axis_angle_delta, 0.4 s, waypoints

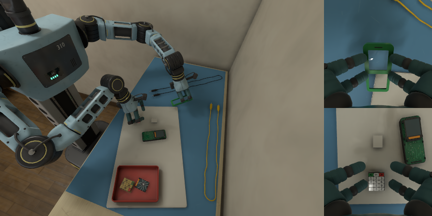R 458 49 45, 37 17 -91, 44 -90 1, 37, tips 19 -27 111, 19 27 111, -19 26 111, -19 -26 111. L 607 247 50, 37 1 -93, 56 -80 22, 34, tips 19 25 111, 19 -25 111, -19 -25 111, -19 25 110. Base. Camera 715 -296 614, -26 59 -77, 90 43 3

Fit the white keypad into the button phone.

right position: -0.6 0.1 -0.7; rotation: 0.22 0.72 -0.66 0.9; gripper: 3.7; thumb: 0.0 0.0 0.0; index: 0.0 0.0 0.0; middle: 0.0 -0.1 0.0; ring: 0.0 0.0 0.0
left position: 0.0 0.0 0.0; gripper: 1.9; thumb: 0.0 -1.7 -0.9; index: 0.0 2.6 -2.0; middle: 0.0 2.6 -2.1; ring: 0.0 -2.7 -2.3
base: 0.0 0.0 0.0
